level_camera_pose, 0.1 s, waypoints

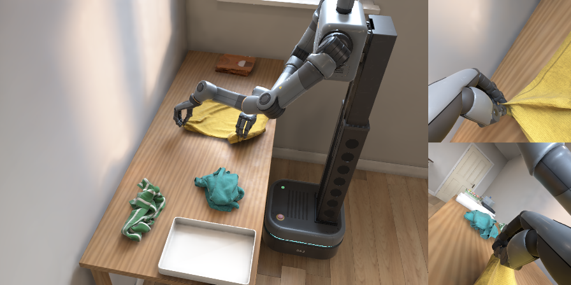R 148 1133 1332, -27 82 -51, -40 -58 -71, 0, tips 17 47 120, 24 54 123, 6 57 124, -13 51 121. L -139 1151 1441, -9 96 -26, 94 0 -35, 0, tips 18 -45 122, 25 -58 125, 6 -54 123, -13 -50 121. Base. Camera 1208, 1 66 75, 100 -1 0
R537783583473582449460442429000t500500500i500500500m500500500r500500500 L465788610491596474594500465000t500500500i500500500m500500500r500500500 B500500500

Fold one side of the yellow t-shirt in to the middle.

R536786581473582449460442429000t504524487i499484493m500489495r500501500 L465789609490596473594500465001t504474485i498521491m500507496
